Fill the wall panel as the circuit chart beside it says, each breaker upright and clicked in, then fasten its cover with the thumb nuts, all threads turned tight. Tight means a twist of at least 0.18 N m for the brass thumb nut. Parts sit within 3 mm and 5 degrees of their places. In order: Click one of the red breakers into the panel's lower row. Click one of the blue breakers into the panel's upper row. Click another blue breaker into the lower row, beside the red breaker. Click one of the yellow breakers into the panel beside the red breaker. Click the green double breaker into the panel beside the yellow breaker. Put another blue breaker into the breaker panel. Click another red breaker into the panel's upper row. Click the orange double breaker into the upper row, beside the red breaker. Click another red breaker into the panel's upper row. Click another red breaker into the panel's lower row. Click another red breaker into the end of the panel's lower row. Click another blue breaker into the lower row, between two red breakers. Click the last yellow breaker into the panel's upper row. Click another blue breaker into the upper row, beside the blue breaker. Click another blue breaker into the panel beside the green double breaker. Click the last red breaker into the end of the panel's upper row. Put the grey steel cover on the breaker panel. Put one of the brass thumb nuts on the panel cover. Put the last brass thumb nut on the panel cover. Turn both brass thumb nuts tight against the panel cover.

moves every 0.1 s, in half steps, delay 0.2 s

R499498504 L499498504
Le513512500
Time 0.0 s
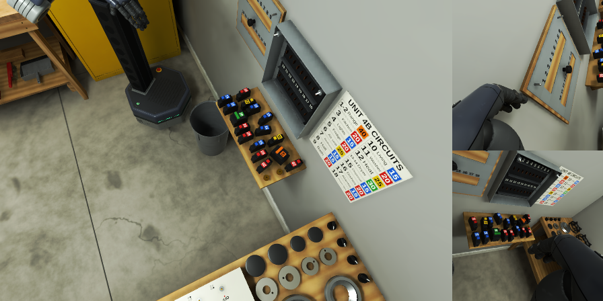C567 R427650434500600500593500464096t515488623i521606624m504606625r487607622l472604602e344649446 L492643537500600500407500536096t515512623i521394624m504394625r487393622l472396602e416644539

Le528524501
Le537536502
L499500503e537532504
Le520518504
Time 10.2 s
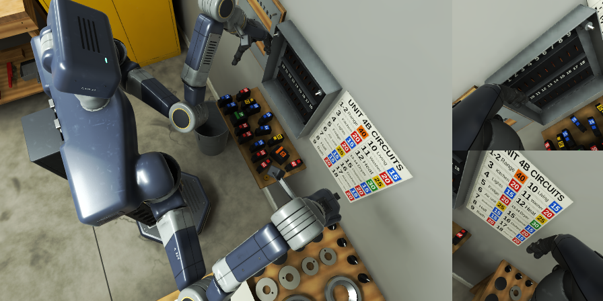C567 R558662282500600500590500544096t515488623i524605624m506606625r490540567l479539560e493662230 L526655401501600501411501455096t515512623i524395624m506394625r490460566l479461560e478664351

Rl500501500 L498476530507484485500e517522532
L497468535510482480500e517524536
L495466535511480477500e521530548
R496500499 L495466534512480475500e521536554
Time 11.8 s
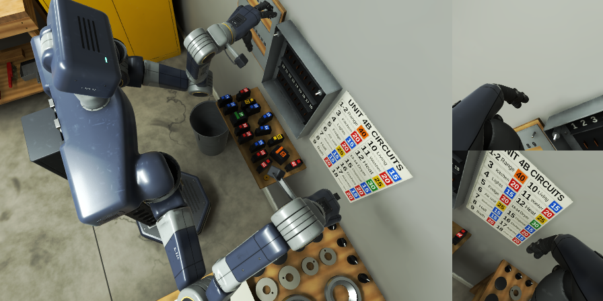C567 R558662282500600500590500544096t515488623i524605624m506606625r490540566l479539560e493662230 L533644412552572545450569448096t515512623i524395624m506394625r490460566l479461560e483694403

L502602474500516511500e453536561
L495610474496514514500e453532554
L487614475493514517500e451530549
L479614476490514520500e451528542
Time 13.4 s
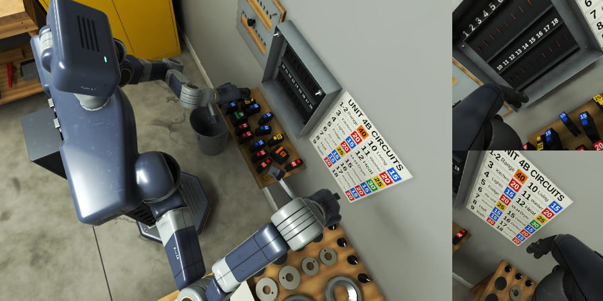C567 R558662282500600500590500544096t515488623i524605624m506606625r490540566l479539560e493662230 L518715393530594517417535456096t515512623i524395624m506394625r490460566l479461560e450715434

hold
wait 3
L494498502
hold
hold
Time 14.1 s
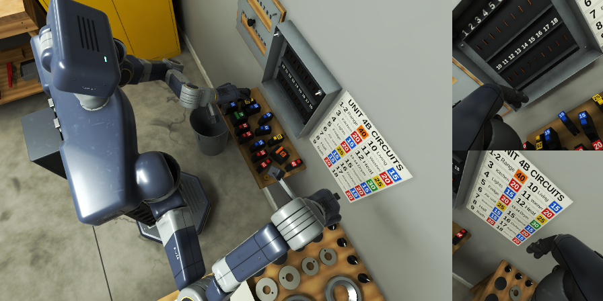C567 R558662282500600500590500544096t515488623i524605624m506606625r490540566l479539560e493662230 L518715393530594516417534456096t515512623i524395624m506394625r490460566l479461560e450715434

L501516504
L508536506
L514560510e463518504
L519582512e454520503
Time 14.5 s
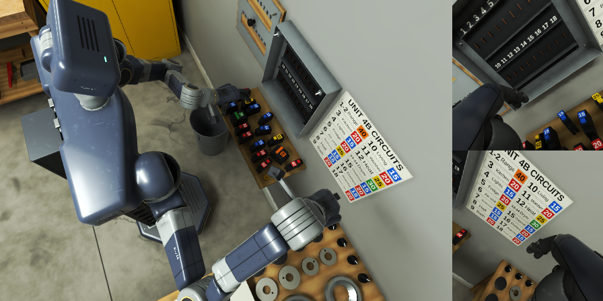C567 R558662282500600500590500544096t515488623i524605624m506606625r490540566l479539560e493662230 L518717393530594516417534456096t515512623i524395624m506394625r490460566l479461560e449716434

L524594515e453522499
L524596515e461518497
L524594513e469514496
L523588511e478512493
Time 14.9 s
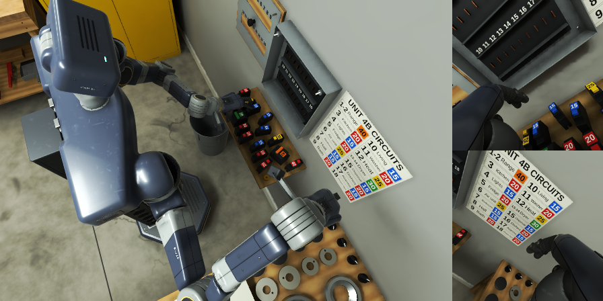C567 R558662282500600500590500544096t515488623i524605624m506606625r490540566l479539560e493662230 L524736396530594516417534456096t515512623i524395624m506394625r490460566l479461560e439720434

L516568509e487508494
L509544507e494504496
L504520505
L499504503
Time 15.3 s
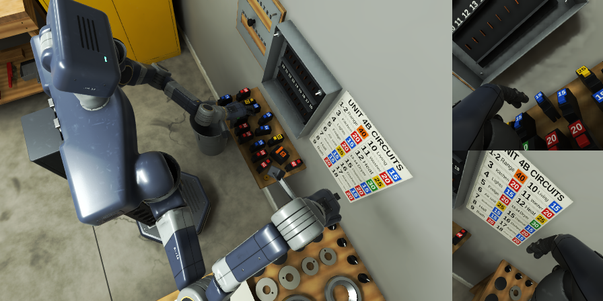C567 R558662282500600500590500544096t515488623i524605624m506606625r490540566l479539560e493662230 L529753398530594516417534456096t515512623i524395624m506394625r490460566l479461560e434723433

hold
hold
L503530501493500517500t500496501i500507501m500504500
L508560504484502533500t500488501i500515501m500512500
L508568506479504537500t500489501i500514501m500512500e530488502
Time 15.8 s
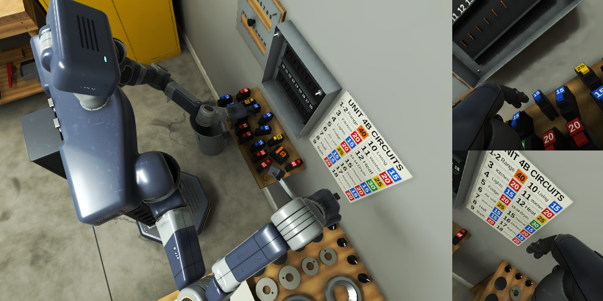C567 R558662282500600500590500544096t515488623i524605624m506606625r490540566l479539560e493662230 L529755398530594516417534456096t515512623i524395624m506394625r490460566l479461560e434723433

L506562504482504534500t500487500i500511500m500512500e531486504
L503542503488502521500t500489500i500504500m500511500e522490501
L499522503493500509500t500494500i500504500m500505500
L496510501497500503500t500501500i500499500m500505500
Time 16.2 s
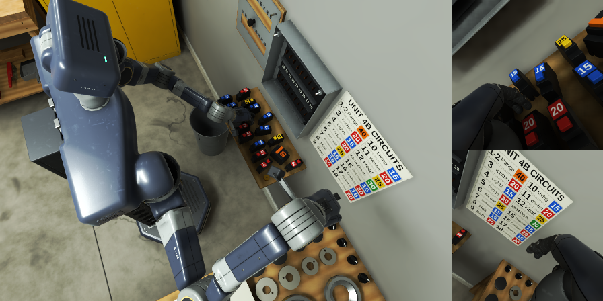C567 R559663282500600500590500544096t515488623i524605624m506606625r490540566l479539560e493662230 L530769398505600503411506455077t515500624i524410626m506406625r490460566l479461560e440721432

Lt501473499i499512500m500511499r500500498l500500499
Lt503448489i498525498m500523495r500500497l500500497
Lt506431474i497536494m500532491l501500497
L499498503t507436475i496539493m500524493r500500497
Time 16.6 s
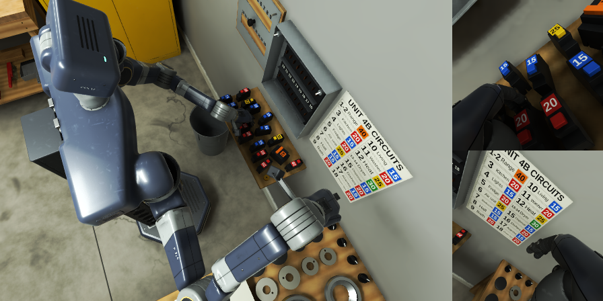C567 R558662282500600500590500544096t515488623i524605624m506606625r490540566l479539560e493662230 L530772398500600500410500456071t515497624i524411626m506412625r490460566l479461560e441721432

L498486501504500494500t510439470i494553487m500514496r500500497l501499497
L496472501506500487500t511441470i493558485m500506499
L493454498509500478500t511444471i491561485m501504500r500500497
L493442498514500472500t512447472i491565485r500500497l500500498
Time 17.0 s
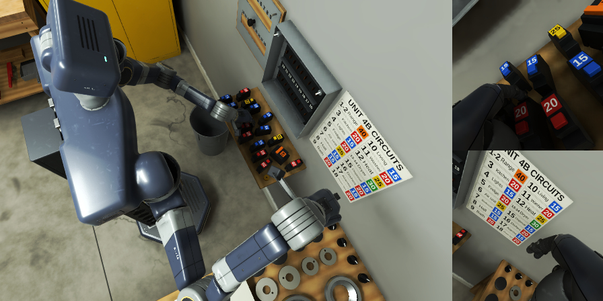C567 R559663282500600500590500544096t515488623i524605624m506606625r490540566l479539560e493662230 L530771398501600501410502456049t512482624i528401624m505436620r490460562l479461556e441721432

L493438498517500469500e479504505
L494440500518500466500m500502500r500499497l500500498e479504507
L495446504517500464500e477504506
L498454507515500465500
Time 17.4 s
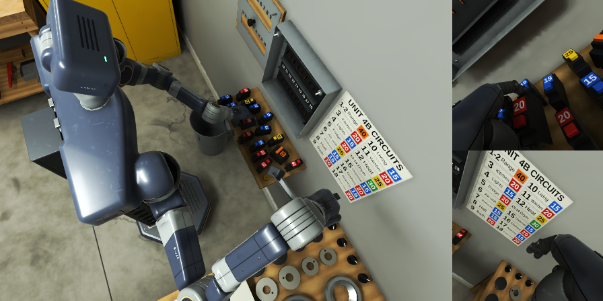C567 R558662282500600500590500544096t515488623i524605624m506606625r490540566l479539560e493662230 L530760398521597511413523457044t513475623i533395620m506437621r491460559l479460553e436723433

L500458511516502467500t512452473i488571487r499499499l500499499
L501458515516502467500
L501458515515500465500
L503460514515500465500m501501499r500499499l500499499e491494511
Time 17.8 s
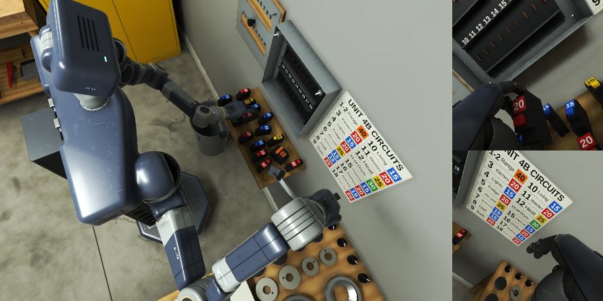C567 R558662282500600500590500544096t515488623i524605624m506606625r490540566l479539560e493662230 L531749400545586522422550462044t514474623i531393619m505437621r490459557l479460552e430723434

L503460514518500466500e497490516
L501460516518500466500
L501460516515502465500
L503460516515502465500t505453472i495575487m501500500r500499500
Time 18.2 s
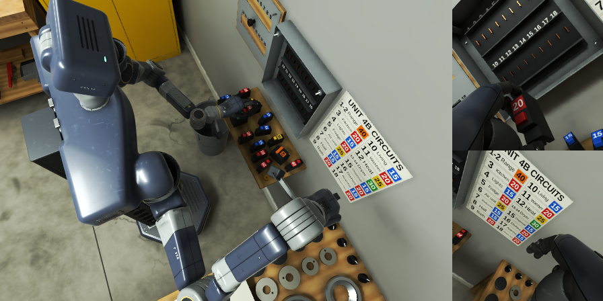C567 R558662282500600500590500544096t515488623i524605624m506606625r490540566l479539560e493662230 L533739403566568532439573470044t519473623i525391618m505438621r490458556l478459551e428722437

L503460516517500464500
L503460514518500466500
L503460514516500467500
L503462516515500465500
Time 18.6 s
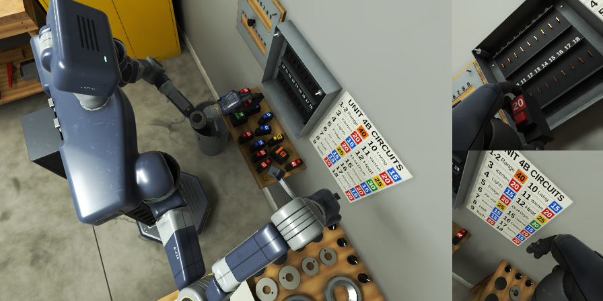C567 R558662282500600500590500544096t515488623i524605624m506606625r490540566l479539560e493662230 L534730407581544538460590481044t518473623i526391618m505437621r490457556l478458551e428720439

L506462517515502465500
L508462516516502467500
L515468518514500472500
L522476520508500480500
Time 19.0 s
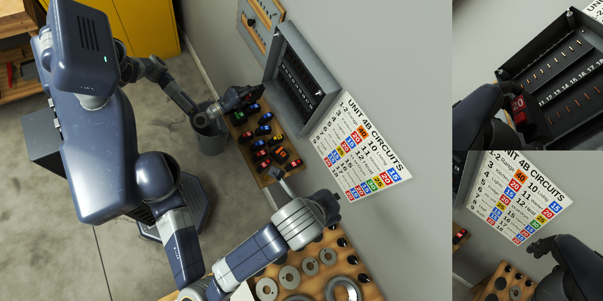C567 R558662282500600500590500544096t515488623i524605624m506606625r490540566l479539560e493662230 L536720410589517541485599493044t518473623i527391618m505436621r490457556l478458551e431718440

L524486519505500490500t506453472i494575489
L520494514
L511498507
hold
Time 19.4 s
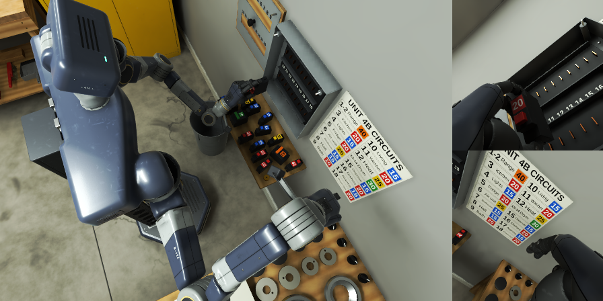C567 R558662282500600500590500544096t515488623i524605624m506606625r490540566l479539560e493662230 L541714414591500542500600500044t518473623i526390618m505436621r490457556l478458551e437717440

Lt505453471
hold
L497502503498500501500
L505518509493506505500
L517532517488512508500
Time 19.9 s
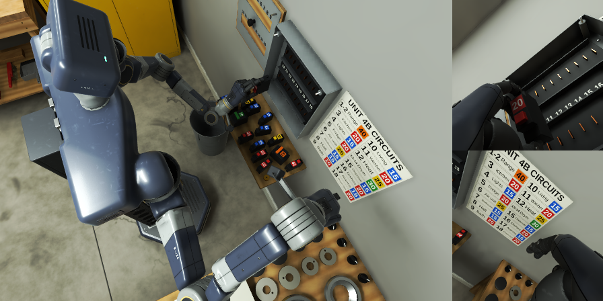C567 R558662282500600500590500544096t515488623i524605624m506606625r490540566l479539560e493662230 L543714415591500542500600501044t518472623i524390618m505437621r490457556l478458551e438716440

L534524524492508507500t504454471
L550508527
L553498526
L546498522e540482494
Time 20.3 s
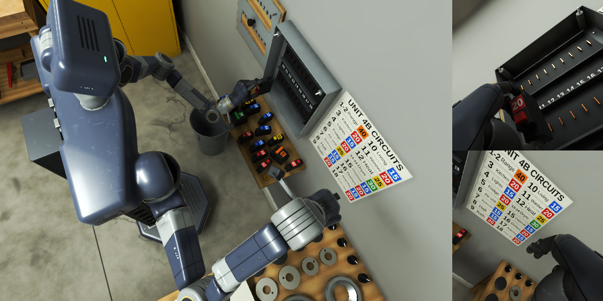C567 R558662282500600500590500544096t515488623i524605624m506606625r490540566l479539560e493662230 L548720418593506537495600495044t518472622i524390618m505436621r490457556l478458551e439715440

L536498519
L527496516
L511496509t504454471
hold
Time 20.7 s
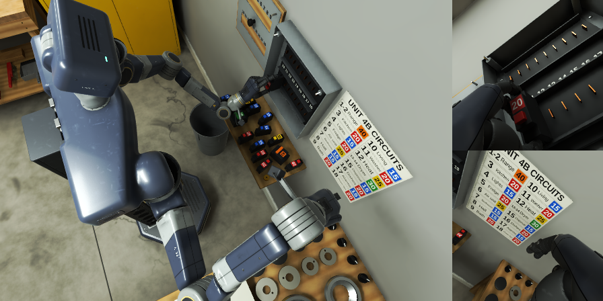C567 R559663282500600500590500544096t515488623i524605624m506606625r490540566l479539560e493662230 L559720422593507536495600495044t517472622i524389618m505436621r490457556l478458551e448712439

L499498504500500500500
hold
L501498504
L510498511
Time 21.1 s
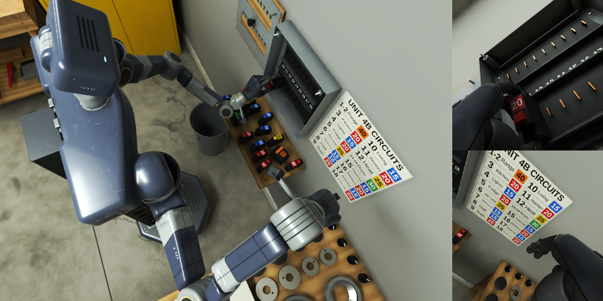C567 R558662282500600500590500544096t515488623i524605624m506606625r490540566l479539560e493662230 L560720423593506536495600495044t517472622i524389618m505436621r490457556l478458551e449712438

L520498516
L520498516
L521498518t506455474i497561500m500511496
hold
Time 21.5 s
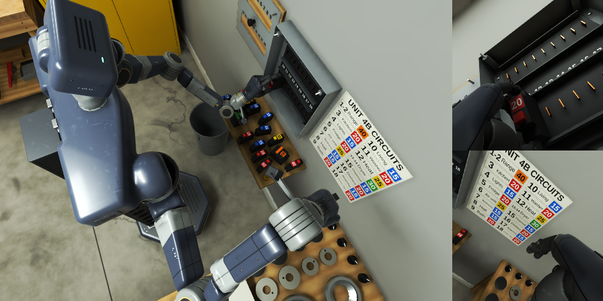C567 R557662282500600500590500544096t515488623i524605624m506606625r490540566l479539560e493662230 L561720423593506536496600495044t516472622i524389617m505436620r490457556l478458551e450711437

L516496516
L500496506
L486496496
L483496495i495562499m501501500
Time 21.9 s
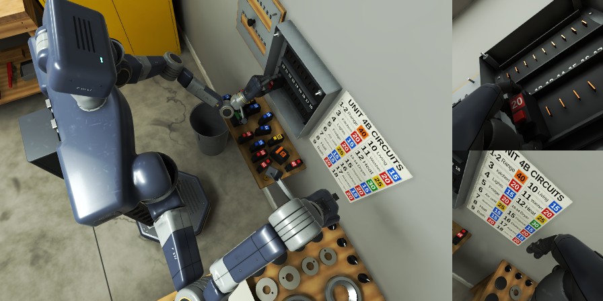C567 R558662282500600500590500544096t515488623i524605624m506606625r490540566l479539560e493662230 L561720423593506535496600495040t517471622i526389618m505444618r490457556l478458551e451712437

Lt506450468i494570495m501509497
hold
hold
Lt505450467i490571495m499503499
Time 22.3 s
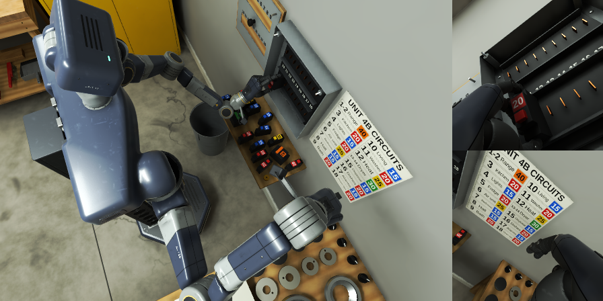C567 R559663282500600500590500544096t515488623i524605624m506606625r490540566l479539560e493662230 L560720424593507536495600494038t518470622i529388618m506447617r490457556l478458551e449712438

hold
Lt503459478i494555502m500501500
L490496501499500498500t503485495i502520506m501500500
L491496505495500498500t502501500i504500500m501499500
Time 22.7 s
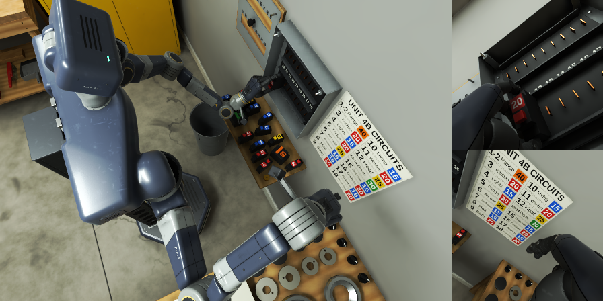C567 R559663282500600500590500544096t515488623i524605624m506606625r490540566l479539560e493662229 L561720423593507537494600495036t517470622i523387617m505451616r490457556l478458551e448712438

L494498502t501501499i503497499m500497500
L496496499t500501499i501496498m501496501
L497494497t500502499i501496499m501495501
L497492499t498517501i497501504m502472507r500502503l500501504
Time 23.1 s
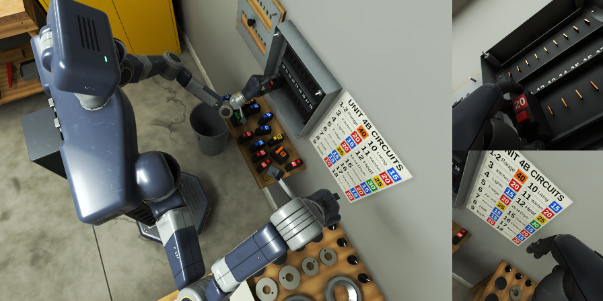C567 R558662282500600500590500544096t515488623i524605624m506606625r490540566l479539560e493662229 L560720424593507536495600493041t519474623i529386617m506450616r490457556l478458551e448712438

L497490497t497529501i496503505m502456508r500502506l500501503
L497492497t496535500i495508506m501443504r500501505l501502506
L497494497t498525498i497508504m498444493r500501503l500500503
Lt499511499i498508504m497457489r500500502l500500503
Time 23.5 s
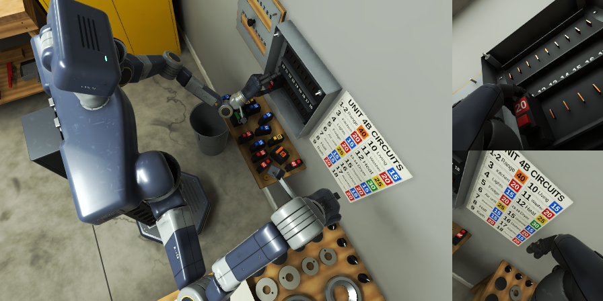C567 R558662282500600500590500544096t515488623i524605624m506606625r490540566l479539560e493662230 L560718424593507536495600493079t517495624i527385620m507418624r490459560l478459554e448712439

Li498508503m498488497r500500502l500500502
Li499508503m500515506r500500502
Li499507503m501523509r500500502
L497504503i499508503r500500502l500500501
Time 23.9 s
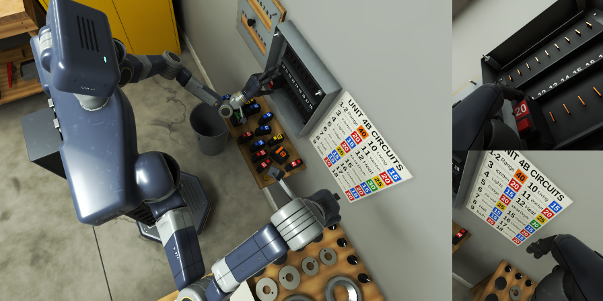C567 R558662282500600500590500544096t515488623i524605624m506606625r490540566l479539560e493662230 L560717423593507536495600493096t515512623i524391623m505373618r490459563l478460558e448712439

L496504501m501507502
L486506496i499508503
L471506491i500508503m500501500r500501501l501501501
L449506480
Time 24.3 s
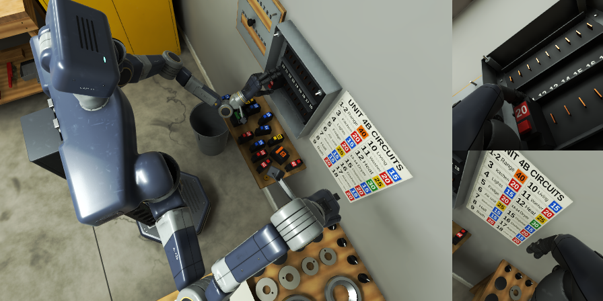C567 R558662282500600500590500544096t515488623i524605624m506606625r490540566l479539560e493662230 L559717423593507536496600493096t515512623i523393624m506393625r490459565l478460559e448712439

L429506474499498503500i500507502
L430514480493496511500i500503501
L442520491490494520500i500495498e448512510
L451526500488492527500i501492497e452508508
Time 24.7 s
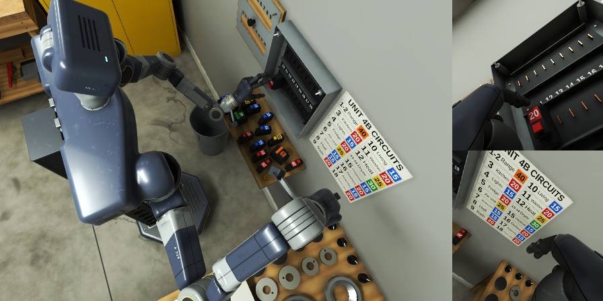C567 R559662282500600500590500544096t515488623i524605624m506606625r490540566l479539560e493662230 L548719418592510537493599492096t515512623i523402627m506393625r490460566l479461560e440715440

L457532504485492531500e453510504
L460534507484490533500i501494498e456510501
L463534509484490533500
L463534509484492533500
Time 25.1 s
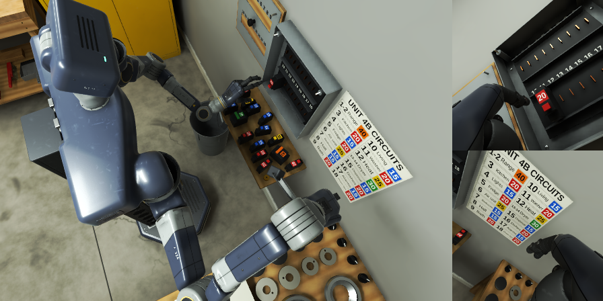C567 R558662282500600500590500544096t515488623i524605624m506606625r490540566l479539560e493662230 L538726418585533540473594481096t515512623i524399626m506393625r490460566l479461560e429717442

L463534509484492533500
L463534511484494533500i500497499
L467536514484500533500
L469536515486504532500
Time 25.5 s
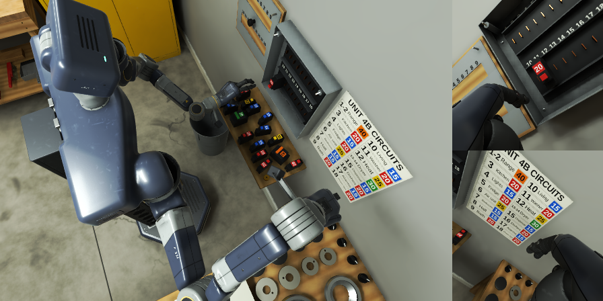C567 R558662282500600500590500544096t515488623i524605624m506606625r490540566l479539560e493662230 L530735420571558540452581468096t515512623i524397625m506393625r490460566l479461560e420719442

L472536516484506533500
L472534516484506533500e485470531
L472534518484508533500e490464533
L472536518484508533500e494464532
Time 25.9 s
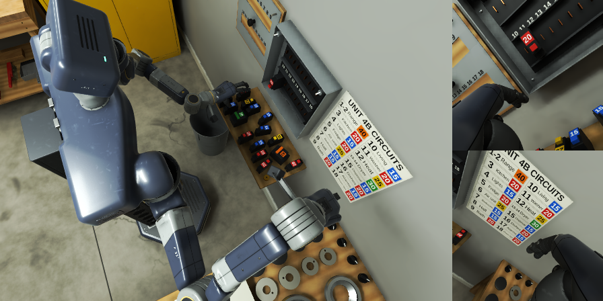C567 R558662282500600500590500544096t515488623i524605624m506606625r490540566l479539560e493662230 L523744423555578530432562461096t515512623i524395625m506393625r490460566l479461560e414716445

L474534516483506531500e500462530
L479526512488504525500e503470522
L486518507493504517500
L492510503496502508500
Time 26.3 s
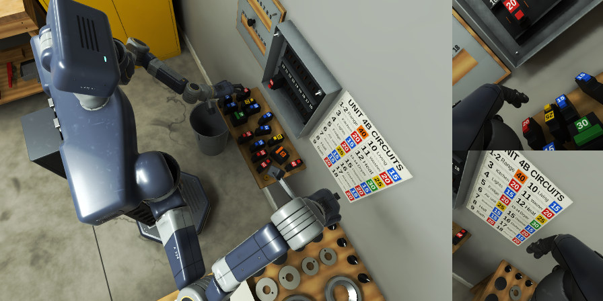C567 R558662282500600500590500544096t515488623i524605624m506606625r490540566l479539560e493662230 L517752426536592518418540459096t515512623i524395624m506393625r490460566l479461560e413708452

L496502501499500503500
hold
hold
hold
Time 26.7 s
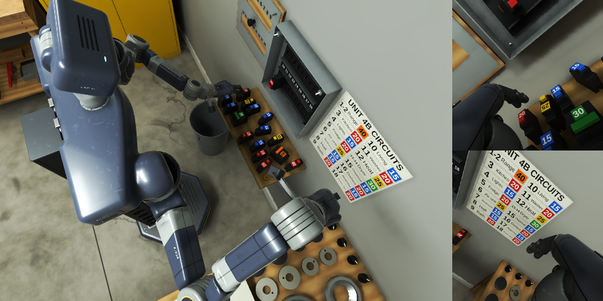C567 R558662282500600500590500544096t515488623i524605624m506606625r490540566l479539560e493662230 L515754427531594515415534459096t515512623i524395624m506393625r490460566l479461560e413705454

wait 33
L499522503494500513500t500491501i500505501m500505500
L501546502486500528500
L505556502484500533500i500505500m500505500e549478513
L505554502483500531500i500500499m500505500e550478510
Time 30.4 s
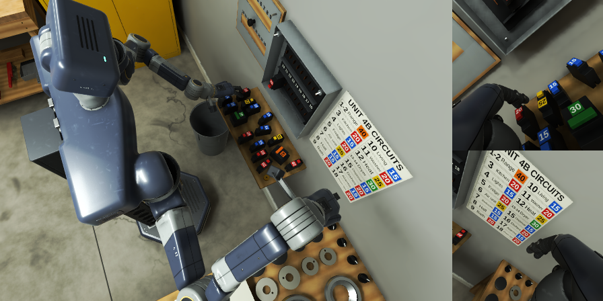C567 R558662282500600500590500544096t515488623i524605624m506606625r490540566l479539560e493662230 L515758427524596512413527458095t515508624i524399626m506396625r490460566l479461560e414705455

L503544501487500524500i500497498m500505500e537486504
L498532501491500516500i500496498
L496520501494500508500i500496498
L498510501499500503500t500496501i501493498
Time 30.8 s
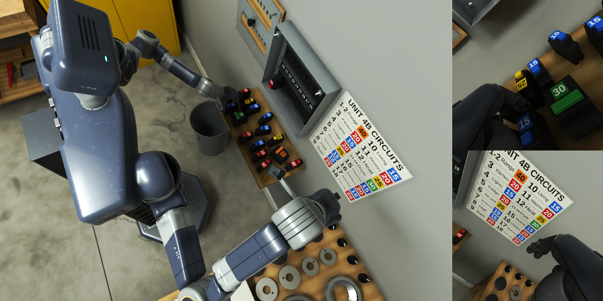C567 R559662282500600500590500544096t515488623i524605624m506606625r490540566l479539560e493662230 L516769426503600501410503456085t515503624i523405627m506402625r490460566l479461560e424701456

L497504499t500500501i501497497
hold
Li500501498
Li500501500
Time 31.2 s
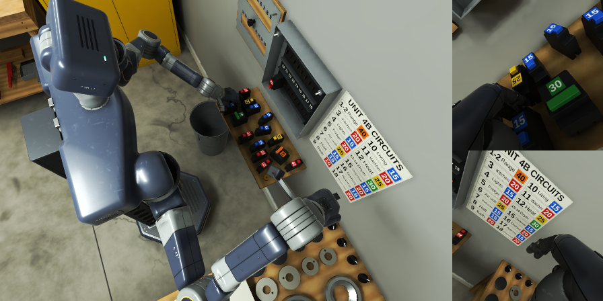C567 R558662282500600500590500544096t515488623i524605624m506606625r490540566l479539560e493662230 L516771426500600500410500456084t515502625i524402626m506403625r490460566l479461560e426701456

Lt500497499i500506500m500505500
Lt500490499i500508500m500512500
Lt500490499i500506500
Lt500495500i500507500m500505500
